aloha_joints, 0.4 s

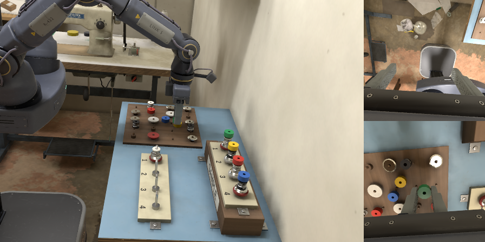R joints 1 45 1 78 -25 59 15, 563 -226 919, 0 0 -100, -2 -100 0, 25. L joints -21 1 -4 105 -19 80 21, 355 206 1124, 0 0 -100, 0 -100 0, 110. Torso joints 531. Base. Camera 430 -1270 1451, 13 88 -46, 99 -9 11
[-0.361, 0.018, -0.075, 1.834, -0.340, 1.403, 0.363, 1.00, 0.019, 0.790, 0.025, 1.363, -0.433, 1.031, 0.253, 0.23, 0.531, 0.000, 0.000, 0.000]

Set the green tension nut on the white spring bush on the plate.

[-0.361, 0.019, -0.075, 1.833, -0.339, 1.403, 0.363, 1.00, 0.120, 0.636, 0.023, 1.426, -0.413, 1.081, 0.117, 0.14, 0.531, 0.000, 0.000, 0.000]
